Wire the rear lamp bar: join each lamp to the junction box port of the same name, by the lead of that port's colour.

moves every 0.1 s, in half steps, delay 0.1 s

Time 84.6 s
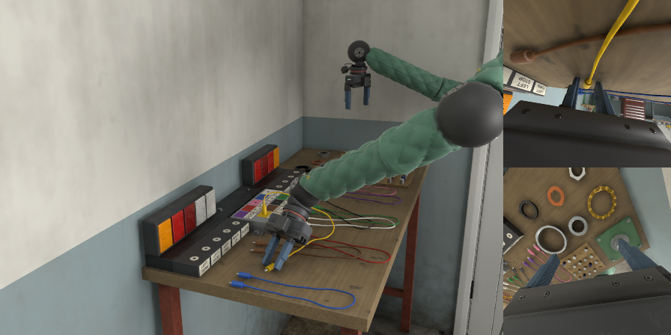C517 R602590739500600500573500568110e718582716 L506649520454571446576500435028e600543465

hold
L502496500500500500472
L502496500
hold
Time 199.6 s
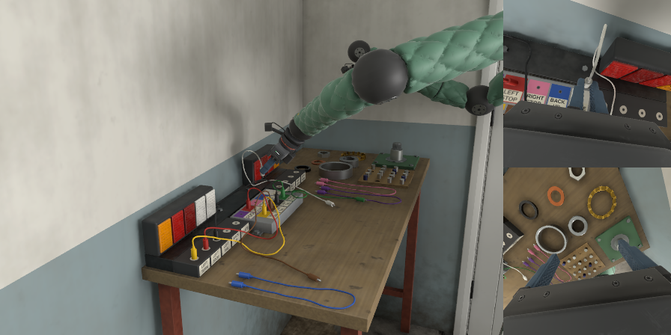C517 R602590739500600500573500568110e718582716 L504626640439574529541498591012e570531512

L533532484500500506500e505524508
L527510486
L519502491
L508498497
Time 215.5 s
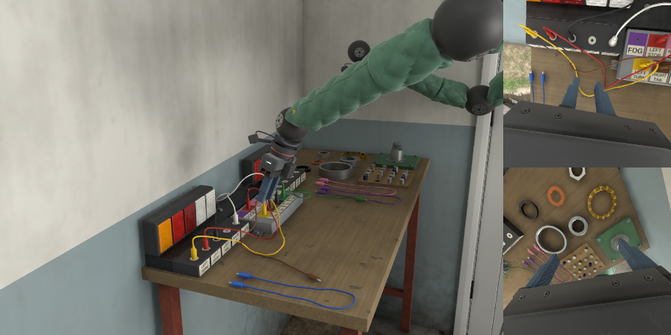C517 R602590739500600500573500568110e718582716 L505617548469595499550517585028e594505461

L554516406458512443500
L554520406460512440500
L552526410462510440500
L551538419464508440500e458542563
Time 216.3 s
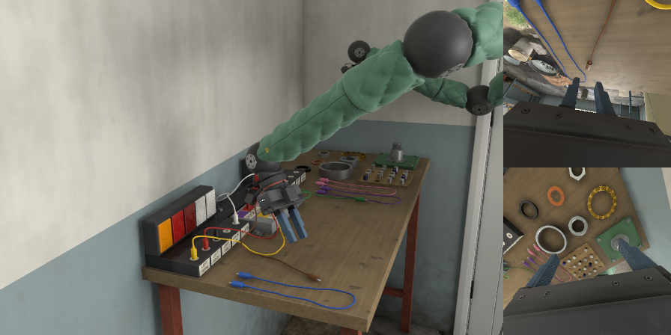C517 R602590739500600500573500568110e718582716 L525631515539579452573505568028e585514474

L517540485493502486500
L509522491
L506510496
hold
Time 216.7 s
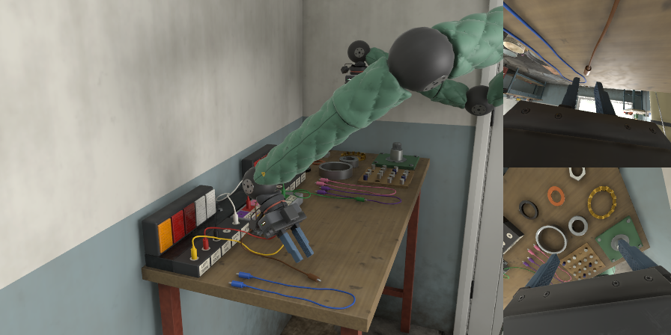C517 R602590739500600500573500568110e718582716 L528640512548571448574500567028e581520481

hold
hold
hold
hold
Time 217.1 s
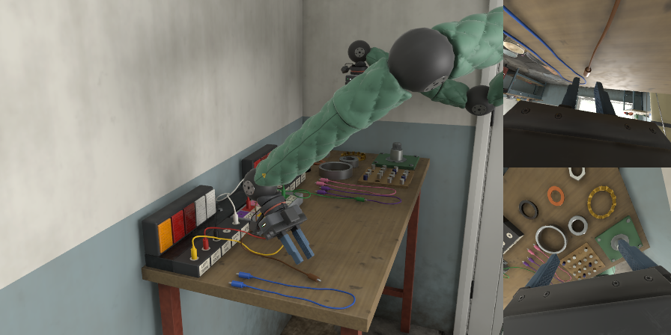C517 R602590739500600500573500568110e718582716 L528640512547571448574500567028e581520481

L502496502
hold
L502496500
hold
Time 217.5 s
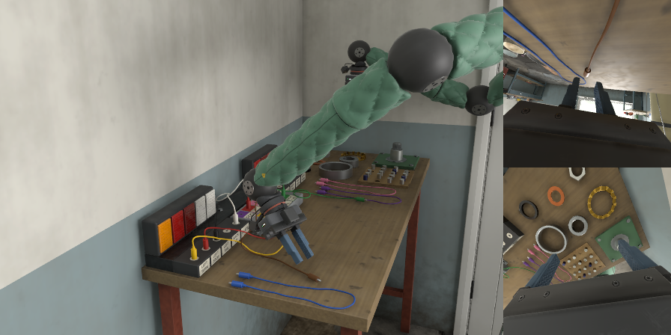C517 R602590739500600500573500568110e718582716 L528640512547571448574500567028e581520481

hold
L513512487
L522528475498502498500
L526534470
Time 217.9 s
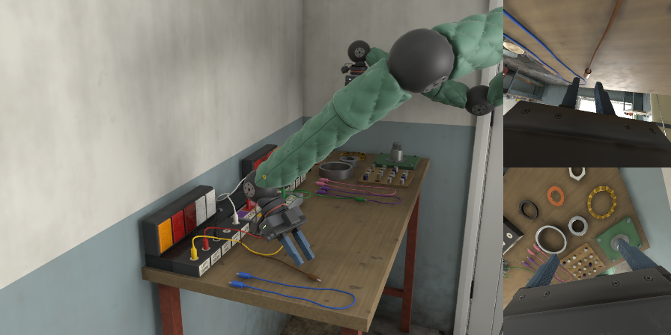C517 R602590739500600500573500568110e718582716 L529642510548571447574500567028e581520481

L519528481
L513520487
L508510493
L504502498
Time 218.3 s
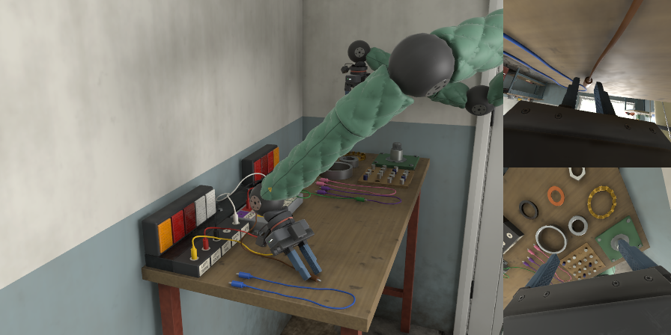C517 R602590739500600500573500568110e718582716 L532649507548570447575500566028e582522481

hold
L504496500500500502472
hold
hold
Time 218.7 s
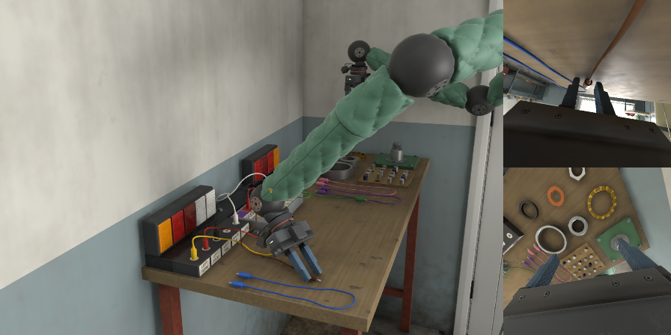C517 R602590739500600500573500568110e718582716 L532649506547570447575500566028e582522481

hold
hold
L502496500
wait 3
L504462500
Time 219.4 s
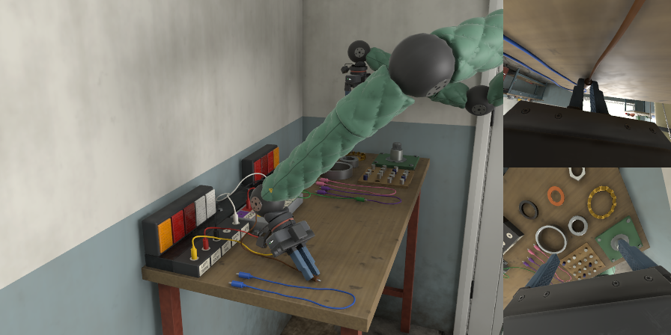C517 R602590739500600500573500568110e718582716 L532649506547570447575500567013e582522481

L504426502502500502500
L508394507505500510500
L517380515507498516500
L528372528509498519500
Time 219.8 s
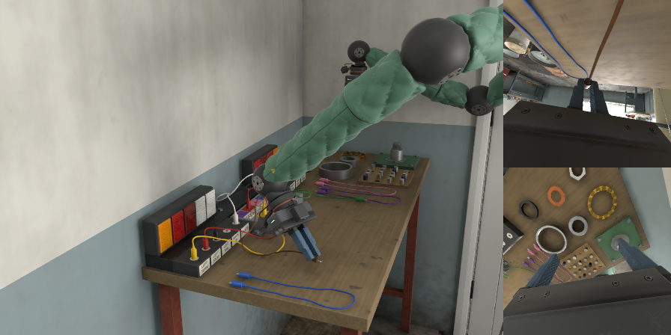C517 R602590739500600500573500568110e718582716 L533631508542575449575503567013e588512469

L539372544512498523500
L546386561512496525500
L553398575514496527500
L556420597516496529500
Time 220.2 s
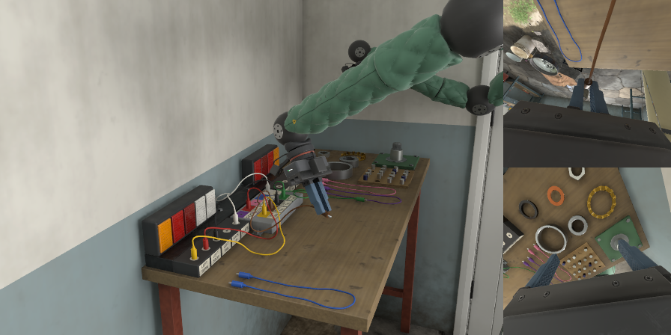C517 R602590739500600500573500568110e718582716 L540609518530584455572510568013e596503458

L557442615516494531500
L554466629518494531500
L551484633520494531500
L551492637522494531500
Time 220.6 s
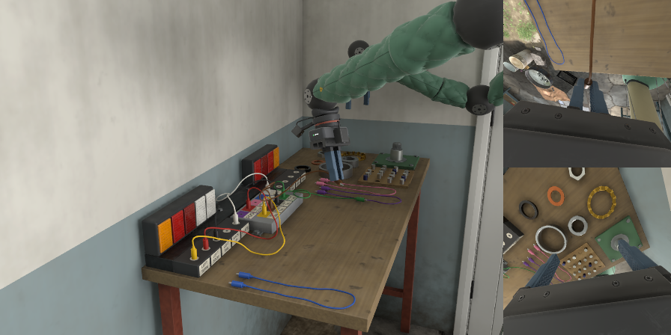C517 R602590739500600500573500568110e718582716 L551599541512593466567518572013e600499455

L549496635522494531500
L545496637522494533500
L537498640524494533500
L523504641524494533500e441536578
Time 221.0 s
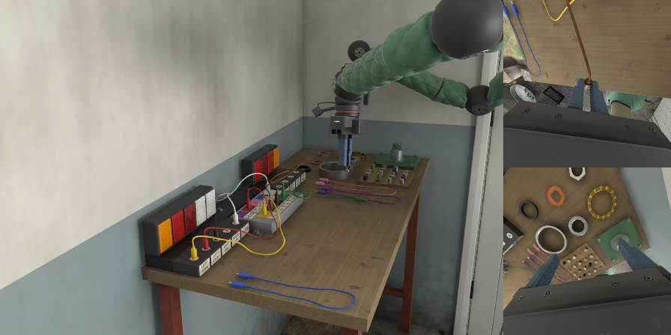C517 R602590739500600500573500568110e718582716 L561598573488598483558521579013e591505464

L507510646526494532500e438538592
L487516645526494530500
L475526638526496528500
L467526638526496528500
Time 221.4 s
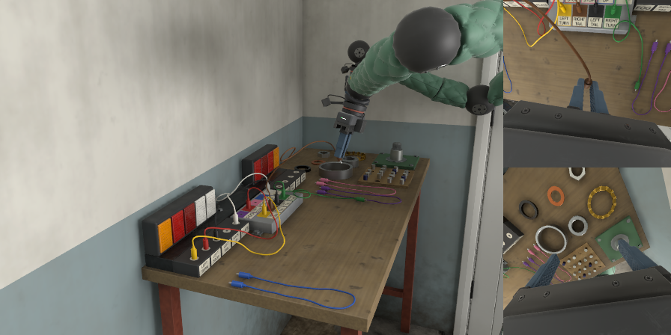C517 R602590739500600500573500568110e718582716 L560602600470595497551519584013e582511478

L465528639526496528500e455554607
L459530635526496526500e459550613
L452536631526496524500
L440542622525496522500
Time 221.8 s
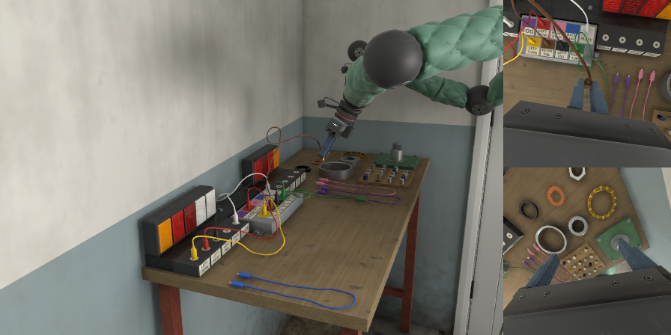C517 R602590739500600500573500568110e718582716 L551608629452587513545512589013e573521499

L429548611523498523500
L420554601521498521500e488558595
L422558589519498517500e492552593
L433552572515498513500
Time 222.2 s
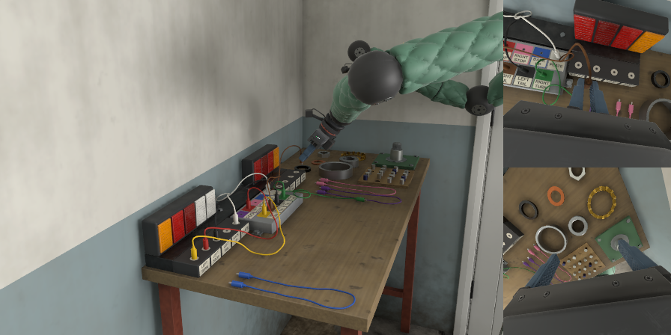C517 R602590739500600500573500568110e718582716 L536619652440576525542503591013e569532517

L445550556509500509500
L464546534504500506500
L479542517
L492528503
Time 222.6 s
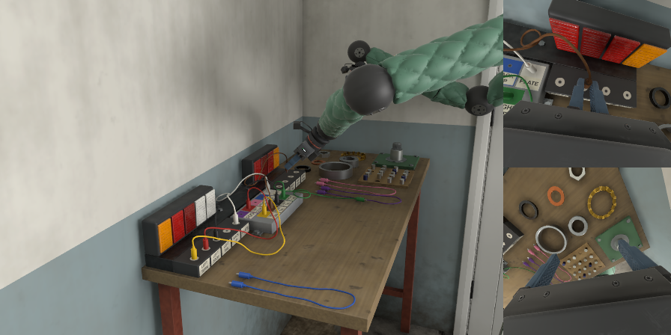C517 R602590739500600500573500568110e718582716 L525630664436571529541500591013e569540530

L500516498
hold
hold
hold
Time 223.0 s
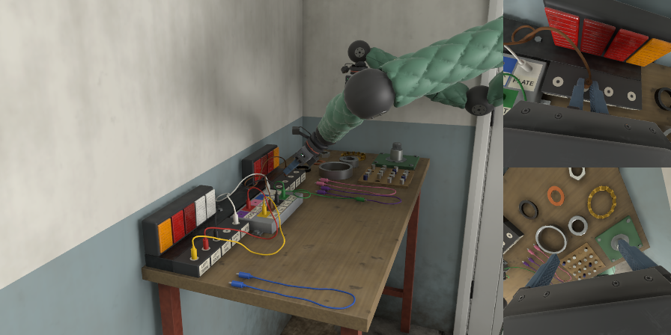C517 R602590739500600500573500568110e718582716 L525633664436571529541500591013e570543531

L498504498
L496508498
L498510498
L502506500e499506520
L504508500e499506520
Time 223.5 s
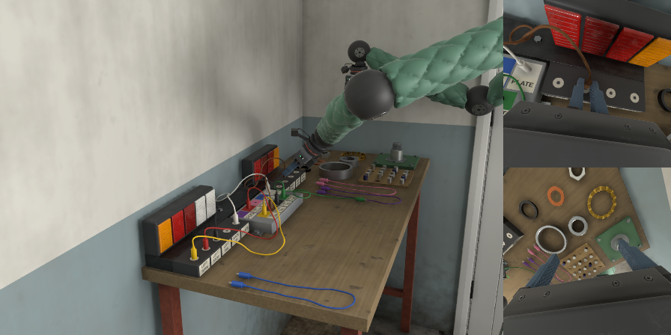C517 R602590739500600500573500568110e718582716 L524635664436571529541500591013e570544532

L504510500
L504514500
L502516500
L500522498
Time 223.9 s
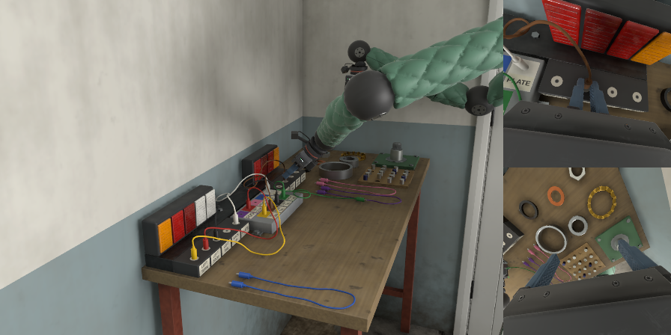C517 R602590739500600500573500568110e718582716 L524638664436571529541500591013e570544533

L498526498
L498522498
hold
L500510498
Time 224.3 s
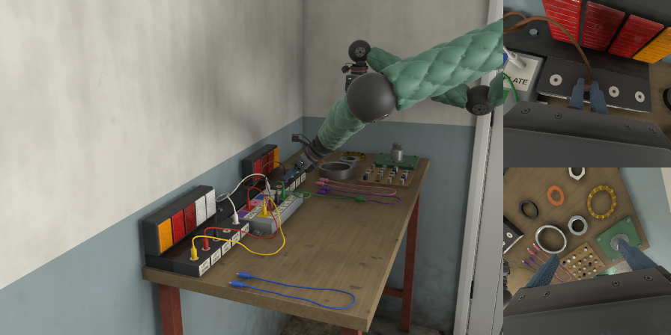C517 R602590738500600500573500568110e718582715 L524639664435570530541500591013e570546533

L502502496
hold
hold
hold
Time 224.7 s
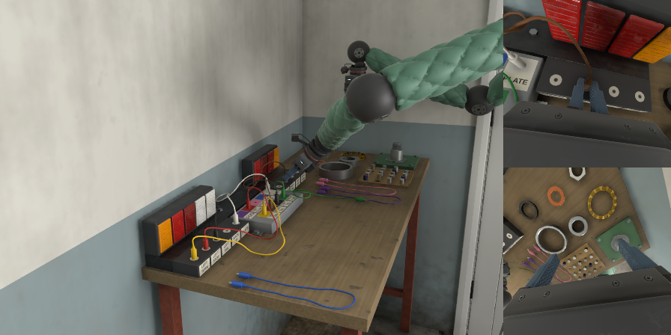C517 R602590739500600500573500568110e717582715 L524639664436571530541500591013e570546533

hold
L502502498498500500516
hold
hold
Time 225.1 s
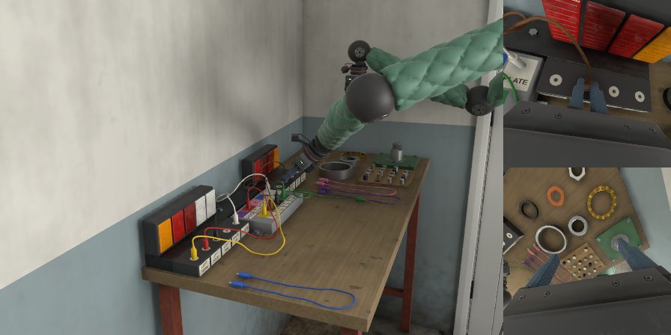C517 R602590739500600500573500568110e718582716 L524639664436570530542500591013e570546533

hold
L508490497
L523468490
L541442481e495478484
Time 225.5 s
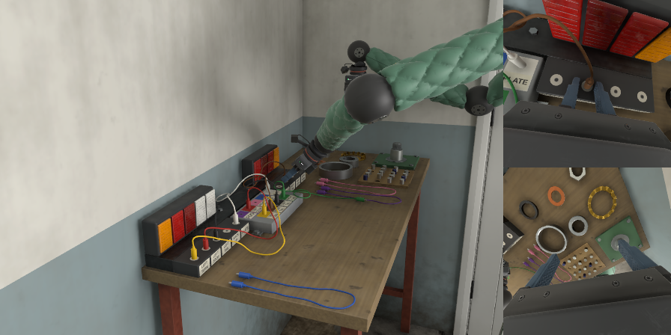C517 R602590739500600500573500568110e718582716 L524640663436571529542500591029e570546533

L547414479498504502500e491460479
L545398479488512505500
L543406483467536514500
L545430485447558523500
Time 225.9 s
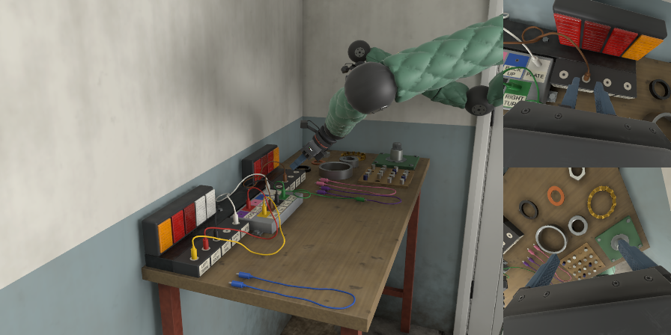C517 R602590739500600500573500568110e718582716 L532624660436571529545504589029e569537526

L549458483436572530500e488454505
L555478480432574530500e489456511
L555494478434572530500e491466513
L555500478432574532500e491470517
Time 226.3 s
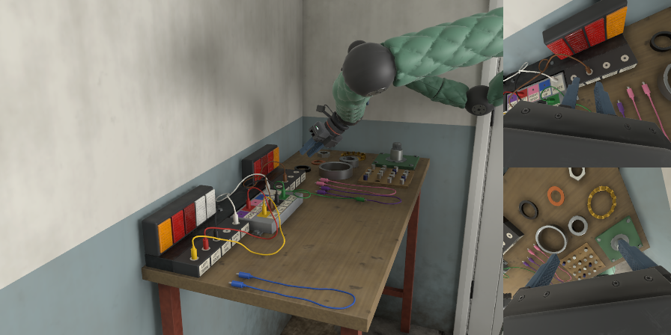C517 R602590739500600500573500568110e718582716 L542615656436571530574546550029e567527523

L553506481432576532500e492474525
L551508483434574530500e492474529
L551514483430576531500e490470533
L549516483432574532500e490474539
